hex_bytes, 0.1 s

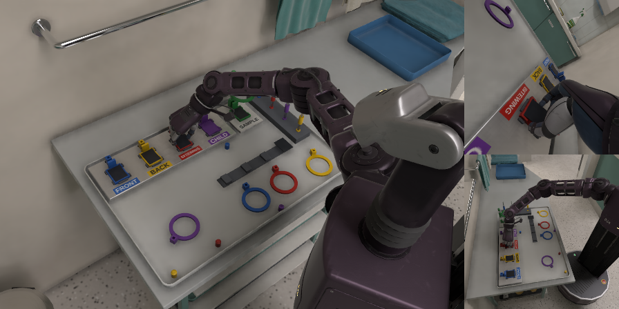R -83 890 815, -15 98 15, -78 -3 -62, 21, tips 12 16 104, 12 62 105, 5 37 60, -8 34 53, -18 33 48. Base. Camera 1684, 5 76 65, 100 -7 0

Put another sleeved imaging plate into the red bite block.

7FC8057FE800800800EDD800800800800800800800800800800800800800800800800800800
